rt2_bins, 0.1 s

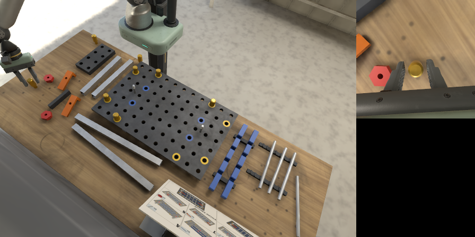R 668 -126 40, 17 29 -94, 86 -51 0, 38. Base. Camera 837 715 807, -44 -21 -87, -54 84 7

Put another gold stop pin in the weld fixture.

0 128 128 128 128 128 128 255 128 128 128
